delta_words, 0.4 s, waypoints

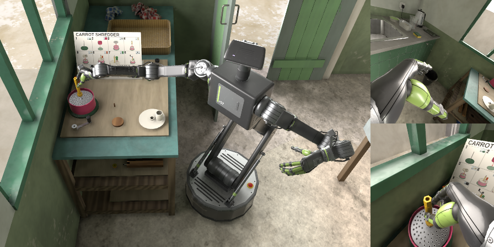R -569 1368 1428, -56 80 -22, -40 -2 92, 4, tips 17 34 124, 17 60 126, 7 45 63, -10 43 56, -22 42 51. L 476 1198 831, -71 50 50, 57 -1 82, 96, tips 15 12 123, 21 -106 124, 4 -106 125, -13 -107 122, -28 -104 102. Base. Camera 1575, 2 77 64, 100 -3 0

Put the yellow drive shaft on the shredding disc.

R right 1 down 7 close 3t502515495i501485494m500500500r500500500l500500500 L right 0 B500500500
